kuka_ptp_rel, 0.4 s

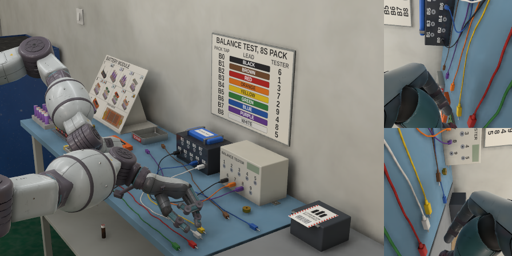R joints -47 92 73 118 19 -73 31, 675 -663 60, 5 -79 -61, 100 -1 9, 5, tips 21 40 153, 24 77 155, 9 54 93. L joints 142 -5 -114 98 65 -115 81, 678 -102 60, 4 79 -62, -100 -1 -8, 6, tips 21 -39 153, 24 -76 155, 9 -54 93. Torso joints 275. Base. Camera -26 -1702 763, 53 78 -32, 83 -56 0

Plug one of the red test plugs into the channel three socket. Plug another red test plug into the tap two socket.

R: PTP_REL {A1 -0.47, A2 0.00, A3 -0.51, A4 -0.12, A5 -0.73, A6 0.42, A7 0.87}
R: GRIP(4.9)
L: PTP_REL {A1 -0.03, A2 -0.33, A3 -0.59, A4 -0.48, A5 0.86, A6 0.14, A7 0.63}
L: GRIP(5.2)
SET_torso({t1 -1.6})
